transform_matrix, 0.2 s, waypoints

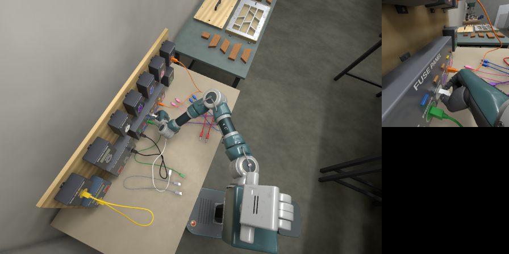R 539 -486 86, 64 -17 -75, -25 -97 0, 0, tips 15 41 122, 15 63 126, 7 45 63, -10 43 56, -22 42 51. Base. Camera 318 35 1211, -2 -40 -91, -98 -16 9
matrix: 0.725 -0.245 0.644 0.539 -0.181 -0.969 -0.166 -0.486 0.665 0.003 -0.747 0.086; gripper: 0.000; thumb: 0.015 0.041 0.122; index: 0.015 0.063 0.126; middle: 0.007 0.045 0.063; ring: -0.010 0.043 0.056; little: -0.022 0.042 0.051
base: 0.000 0.000 0.000

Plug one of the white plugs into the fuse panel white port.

matrix: 0.720 -0.237 0.653 0.551 -0.175 -0.972 -0.160 -0.481 0.672 0.001 -0.741 0.088; thumb: 0.020 0.076 0.101; index: 0.025 0.018 0.099; middle: 0.007 0.044 0.063; ring: -0.010 0.044 0.056; little: -0.021 0.042 0.051
